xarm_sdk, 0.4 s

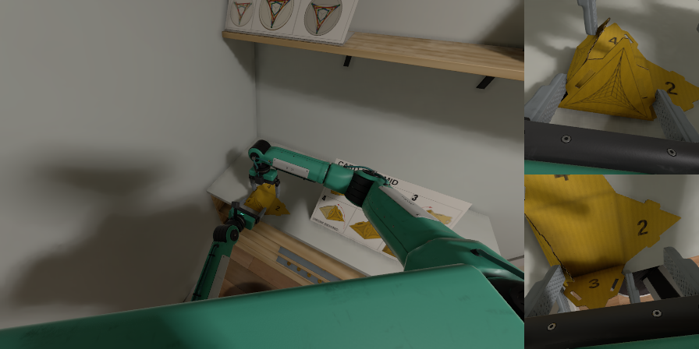R 589 -80 92, -19 -9 -98, -56 -81 19, 110. L 552 -22 40, 76 -54 -38, -58 -82 1, 95. Base. Head -7 49. Camera 132 -9 736, 65 -8 -75, -12 -99 0
right.set_servo_cartesian([589.1, -80.3, 91.8, 169.1, 5.9, -36.0])
right.set_gripper_position(850)
left.set_servo_cartesian([552.0, -22.2, 39.9, 179.2, -67.9, -34.5])
left.set_gripper_position(735)
base.move(0.0, 0.0, 0.0)
head.move(-6.8, 48.8)

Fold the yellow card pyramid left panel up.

right.set_servo_cartesian([565.5, -114.1, 47.5, 179.5, 6.2, -34.8])
left.set_servo_cartesian([552.1, -22.3, 38.0, 179.8, -67.5, -35.0])
left.set_gripper_position(667)
head.move(-6.7, 48.7)
